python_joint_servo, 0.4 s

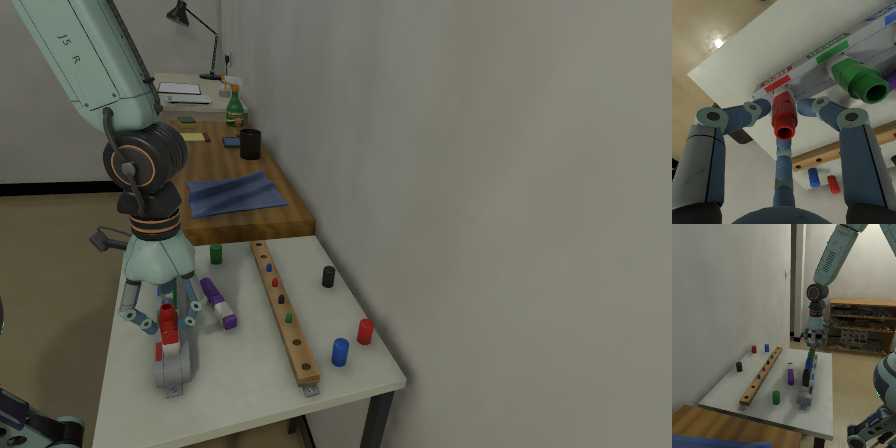R joints 18 20 129 5 24 -52, 339 -117 101, 0 -1 -100, 87 50 0, 33, tips 0 -24 146, 21 12 146, -21 12 147. Torso joints 289. Base. Camera 375 -611 519, 36 81 -46, 93 -35 11
arm.servo_j([0.315, 0.353, 2.257, 0.085, 0.412, -0.909])
arm.gripper.move(0.033)
arm.move_thumb(0.000, -0.024, 0.146)
arm.move_index(0.021, 0.012, 0.146)
arm.move_middle(-0.021, 0.012, 0.147)
torso.move(0.289)
base.move(0.000, 0.000, 0.000)

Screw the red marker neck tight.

arm.servo_j([0.314, 0.352, 2.257, 0.084, 0.410, -1.831])
arm.move_thumb(0.000, -0.025, 0.146)
